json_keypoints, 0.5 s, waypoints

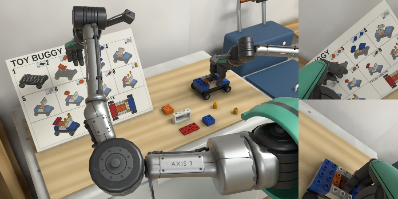R 567 -67 68, 6 1 -100, 99 -11 6, 3, tips 16 33 124, 18 58 125, 7 45 62, -10 43 56, -22 42 51. L 541 407 284, 0 0 -100, -100 0 0, 96, tips 15 12 123, 21 -106 124, 4 -106 125, -13 -107 122, -28 -104 102. Base. Camera -209 610 759, 71 -36 -61, -47 -88 -3
{"right": {"points": [560.3, -68.2, 188.2, 556.0, -65.4, 67.8, 578.7, -68.0, 69.1], "thumb": [15.8, 33.4, 123.7], "index": [17.6, 57.7, 124.9], "middle": [6.6, 44.9, 62.4], "ring": [-9.9, 43.2, 55.5], "little": [-22.0, 42.0, 50.6]}, "left": {"points": [540.9, 407.4, 403.8, 482.8, 407.2, 283.8, 598.8, 407.0, 283.8], "thumb": [15.1, 12.0, 123.1], "index": [21.1, -105.7, 124.2], "middle": [4.0, -106.2, 125.3], "ring": [-12.5, -106.9, 121.5], "little": [-28.1, -104.4, 102.2]}, "base": [0.0, 0.0, 0.000]}

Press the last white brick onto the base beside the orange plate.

{"right": {"points": [560.5, -68.5, 189.3, 553.2, -65.7, 68.8, 581.1, -68.9, 70.3], "thumb": [15.2, 29.2, 123.9], "index": [17.2, 61.0, 125.1], "middle": [6.6, 45.0, 62.3], "ring": [-10.0, 43.5, 55.4], "little": [-21.6, 42.0, 50.5]}, "left": {"points": [541.0, 407.1, 403.8, 483.1, 407.1, 283.7, 599.1, 407.1, 283.8]}, "base": [-0.4, 0.1, 0.000]}
